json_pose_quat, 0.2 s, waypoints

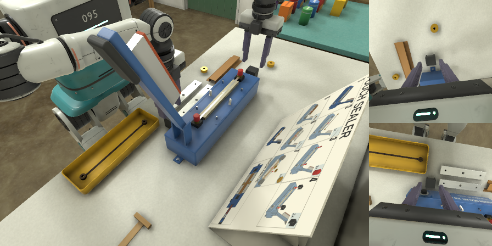R 406 26 884, 0 0 -100, -7 100 0, 58. L 477 393 880, 0 0 -100, 100 8 0, 58. Camera 804 -300 1385, -48 46 -75, 74 67 -6
{"right": {"position": [0.406, 0.026, 0.884], "rotation": [0.002, -0.034, 0.999, 0.002], "gripper": 0.058}, "left": {"position": [0.477, 0.393, 0.880], "rotation": [0.000, 0.680, 0.733, 0.000], "gripper": 0.058}}

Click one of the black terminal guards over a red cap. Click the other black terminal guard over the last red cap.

{"right": {"position": [0.406, 0.026, 0.881], "rotation": [0.001, -0.034, 0.999, 0.001]}, "left": {"position": [0.478, 0.393, 0.880], "rotation": [0.000, 0.677, 0.736, 0.000]}}
